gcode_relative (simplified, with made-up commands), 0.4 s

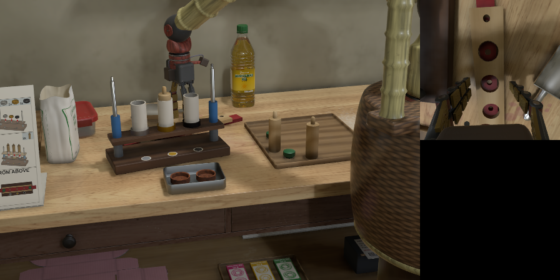R 793 265 49, -1 0 -100, 100 5 -1, 86. Camera -885 1020 742, 82 -42 -39, -46 -89 -3

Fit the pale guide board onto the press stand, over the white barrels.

G91 G1 X0.1 Y1.1 Z-20.1
